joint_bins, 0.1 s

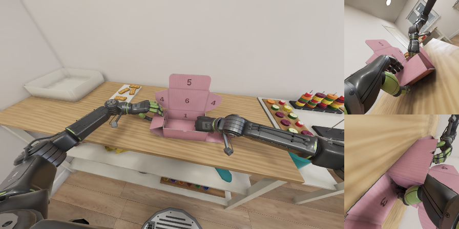R joints 76 45 -92 110 45 -40 -29, 539 -95 21, 75 -12 -65, -1 98 -20, 0, tips 15 38 123, 22 52 124, 6 50 122, -10 43 56, -22 42 51. L joints 49 48 -51 77 143 -60 -94, 529 156 65, 22 -67 -71, -2 73 -69, 53, tips 15 -13 125, 21 -82 126, 4 -80 125, -13 -80 122, -28 -82 109. Torso joints 381. Base. Head 8 43. Camera 101 13 496, 72 10 -68, 14 -99 0

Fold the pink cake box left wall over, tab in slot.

128 128 128 128 128 128 128 0 128 128 128 128 128 128 128 128 128 128 128 128 128 128 128 120 127 138 138 120 139 130 130 128 125 127 127 128 127 128 129 128 128 131 128 128 131 128 128 128 128 128 128 128
